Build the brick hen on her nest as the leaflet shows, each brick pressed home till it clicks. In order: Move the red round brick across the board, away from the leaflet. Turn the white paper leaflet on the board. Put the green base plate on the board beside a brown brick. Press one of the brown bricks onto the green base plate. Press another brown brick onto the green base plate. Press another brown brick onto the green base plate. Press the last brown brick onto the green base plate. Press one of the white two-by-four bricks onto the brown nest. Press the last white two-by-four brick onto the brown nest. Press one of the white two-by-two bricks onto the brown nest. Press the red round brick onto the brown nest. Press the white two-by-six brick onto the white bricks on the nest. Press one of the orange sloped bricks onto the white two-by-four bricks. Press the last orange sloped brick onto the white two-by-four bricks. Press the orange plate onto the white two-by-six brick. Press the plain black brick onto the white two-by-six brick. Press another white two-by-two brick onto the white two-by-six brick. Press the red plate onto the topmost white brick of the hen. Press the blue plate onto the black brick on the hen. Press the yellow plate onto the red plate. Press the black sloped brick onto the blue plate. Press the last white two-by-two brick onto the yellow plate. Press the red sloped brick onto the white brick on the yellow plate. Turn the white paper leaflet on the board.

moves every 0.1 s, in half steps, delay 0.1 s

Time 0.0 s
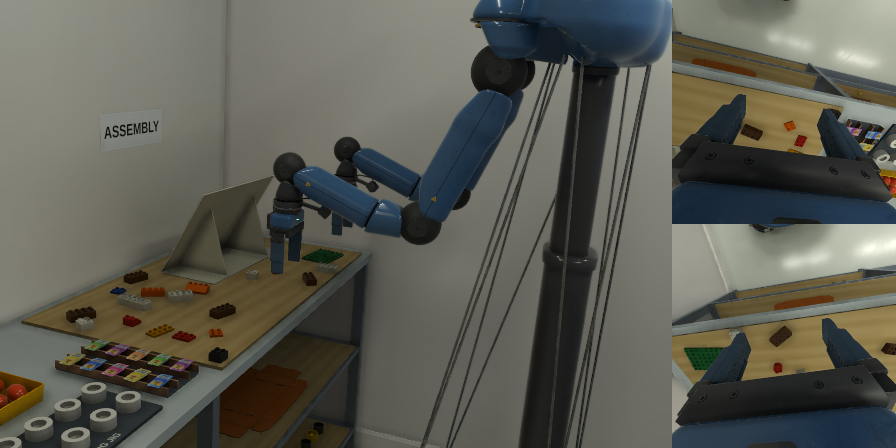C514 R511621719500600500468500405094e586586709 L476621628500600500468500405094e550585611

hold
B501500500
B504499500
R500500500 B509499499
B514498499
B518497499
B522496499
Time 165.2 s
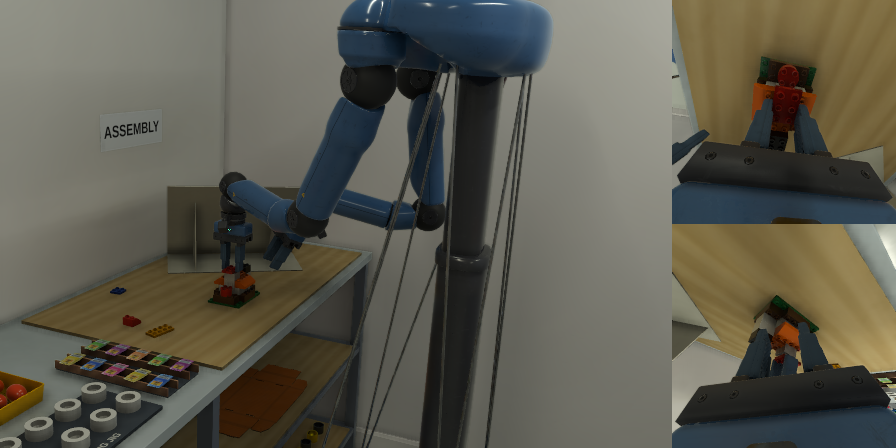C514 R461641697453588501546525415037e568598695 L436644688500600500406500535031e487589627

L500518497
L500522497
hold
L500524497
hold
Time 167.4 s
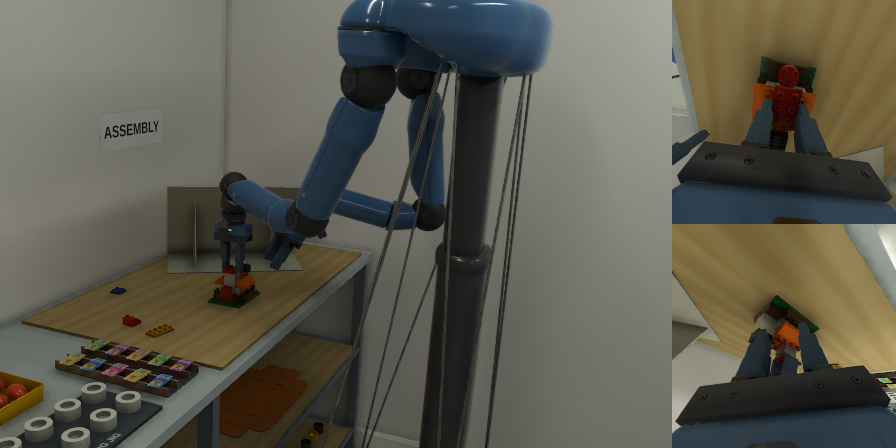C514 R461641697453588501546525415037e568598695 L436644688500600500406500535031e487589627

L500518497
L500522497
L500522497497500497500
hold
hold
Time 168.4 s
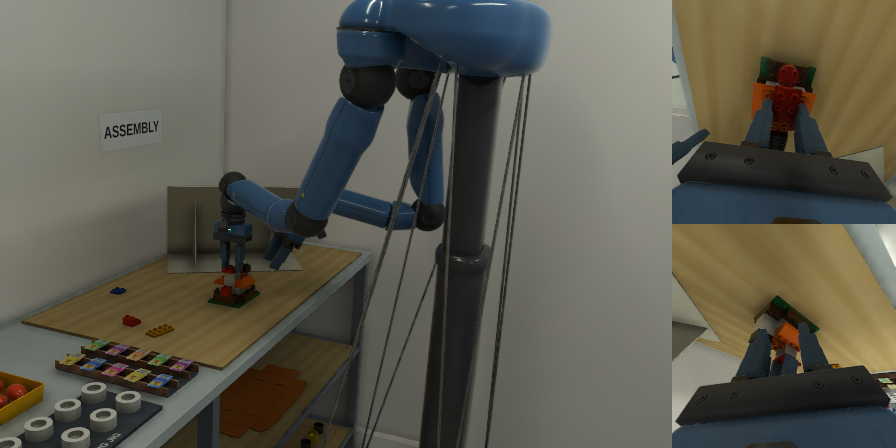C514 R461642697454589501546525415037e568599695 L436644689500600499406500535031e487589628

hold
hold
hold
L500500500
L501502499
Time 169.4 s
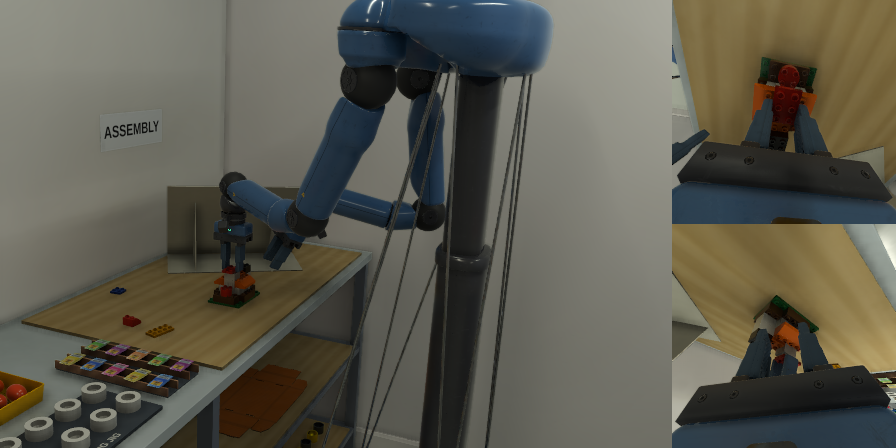C514 R461641697453588501546525415037e568599695 L436644688500600499406500535031e487589627

L500514500
L499518499
L500522497
hold
hold
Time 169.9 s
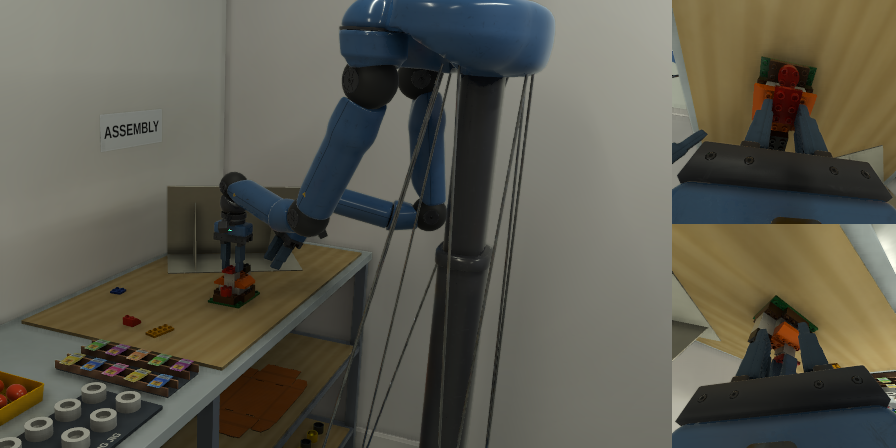C514 R462641697453588501546525415037e568598695 L436645688500600500406500535031e487589627

L500510500
L500500500
L500496500500500500500
L499494501
hold
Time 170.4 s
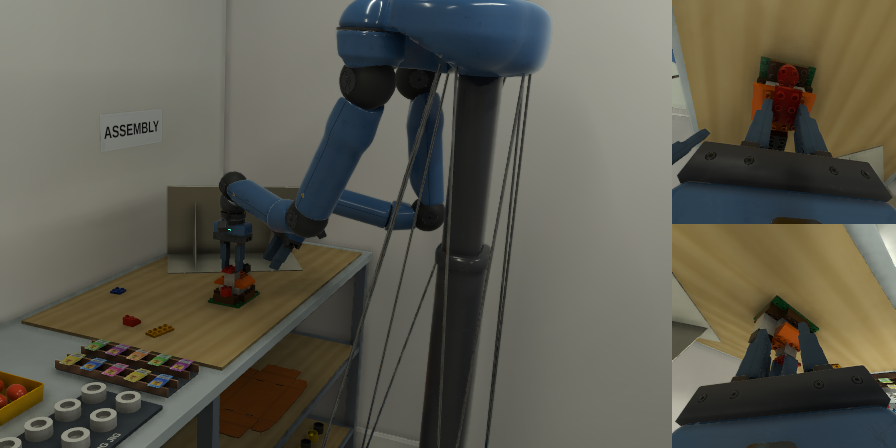C514 R461642697454589501546525415037e568599695 L436644689500600500406500535031e487589627

hold
hold
hold
hold
hold
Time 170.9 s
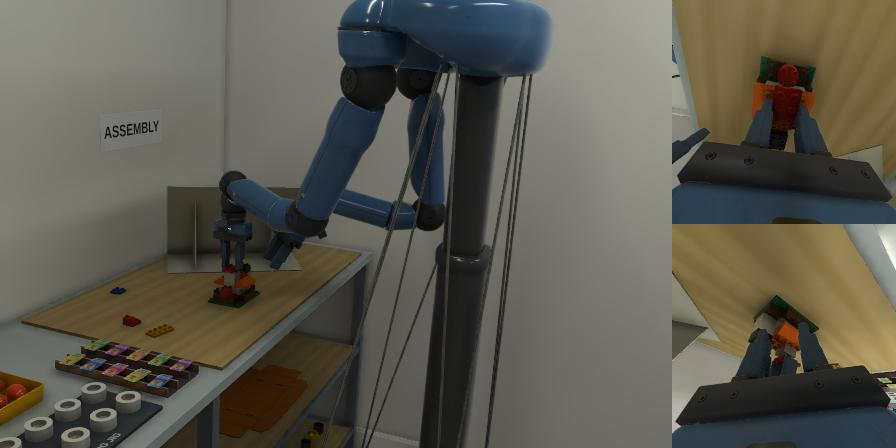C514 R461642697453588501546525415037e568599695 L436644688500600500406500535031e487589627

L501502499
L501504499
L501504499
L500504500
L500508500
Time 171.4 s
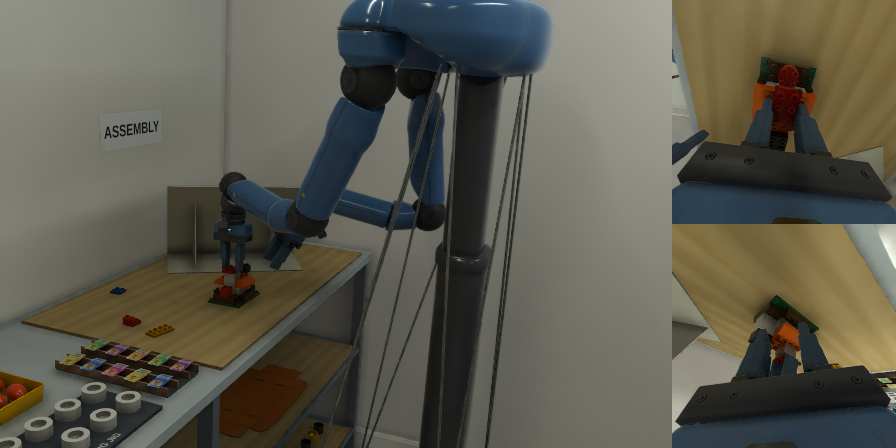C514 R461641697453588501546525415037e568599695 L436645688500600500406500535031e487589627

L500514500
L499518499
L500522497499500499500
hold
hold
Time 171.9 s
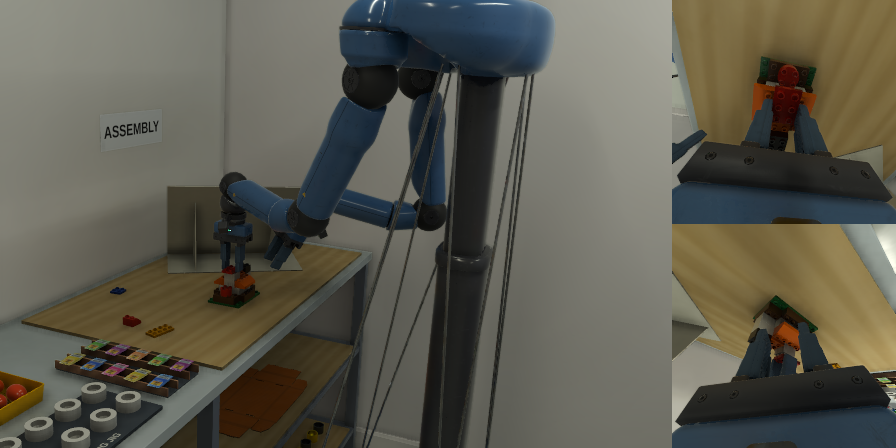C514 R462641697453588501546525415037e568598695 L436645688500600500406500535031e487589627

L500510500
L500500500
L500496500500500500500
L500494503
L501494501
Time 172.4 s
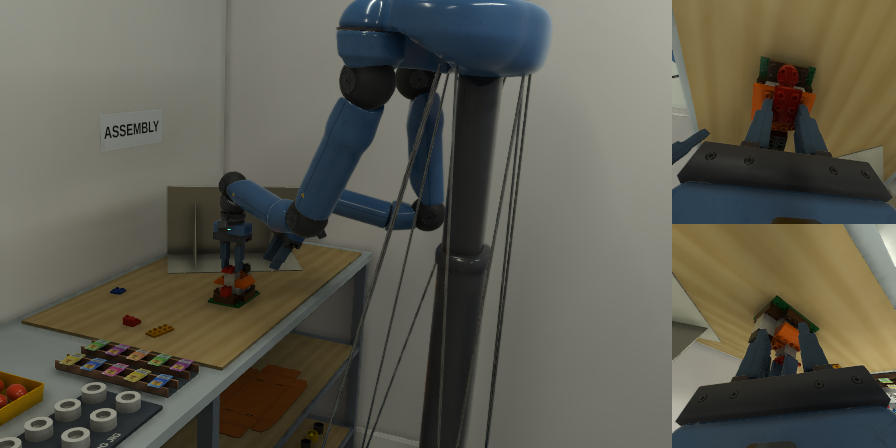C514 R461642697454589501546525415037e568599695 L436644689500600500406500535031e487589627

hold
hold
hold
L501502499
hold
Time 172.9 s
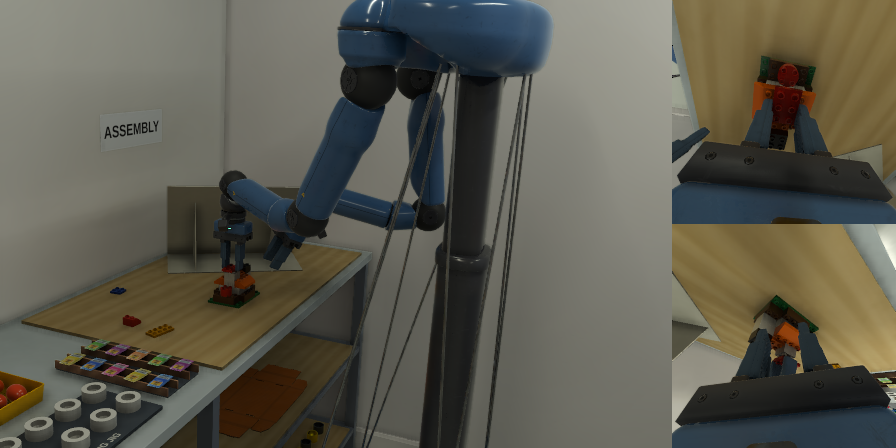C514 R461642697453588501546525415037e568599695 L436644688500600500406500535031e487589627

L501502499
L501502499
L500504500
L500506500
L500508500
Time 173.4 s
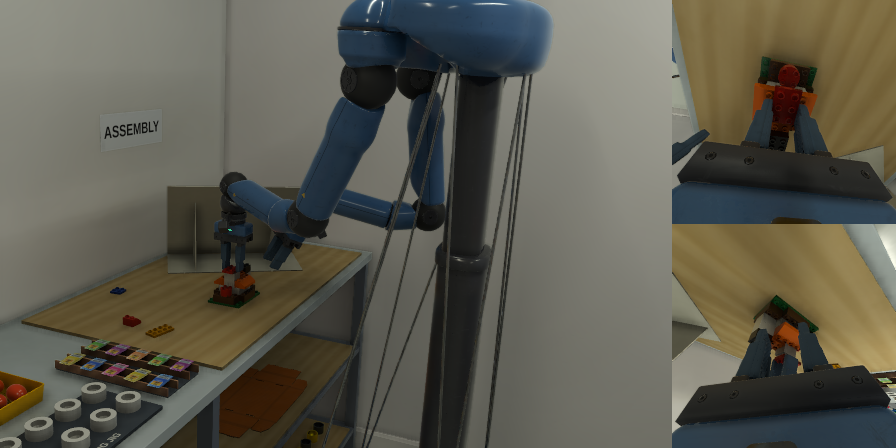C514 R461641697453588501546525415037e568599695 L436645688500600500406500535031e487589627

L500514500
L501518499499500499500
L500522497
hold
hold
L501510499
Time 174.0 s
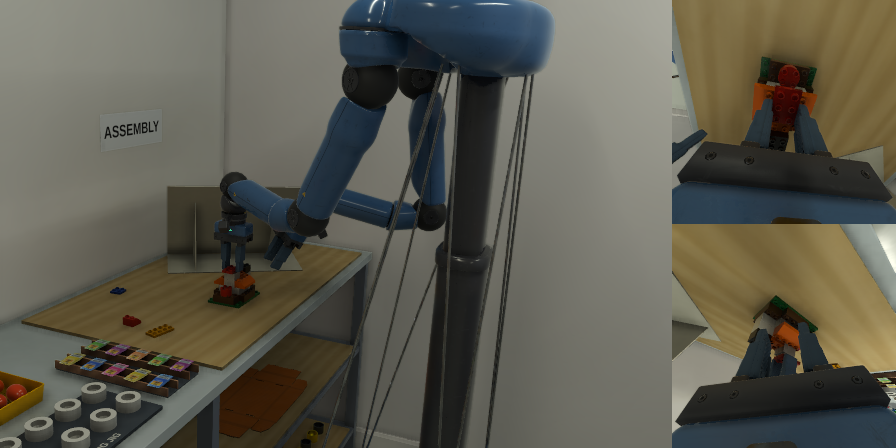C514 R462641697453588501546525415037e568598695 L436645688500600500406500535031e487589628

L500500500
L500496500
L499494501
L500494500501500501500
hold
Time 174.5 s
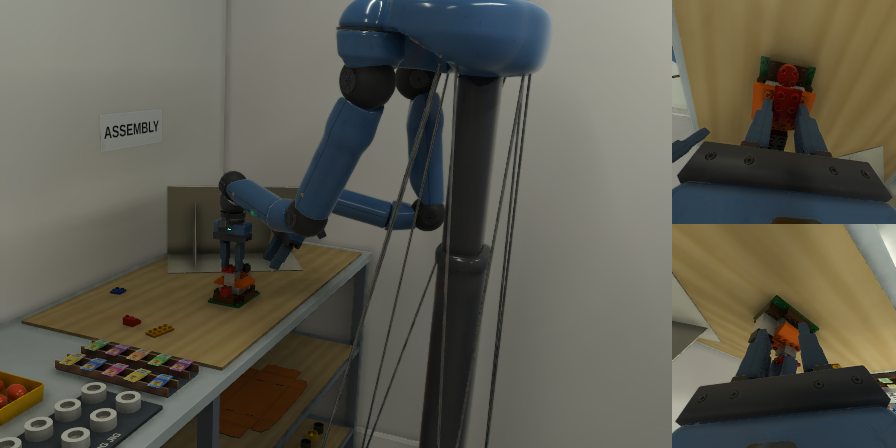C514 R461642697453589501546525415037e568599695 L436644689500600500406500535031e487589627

hold
hold
hold
hold
L501502501
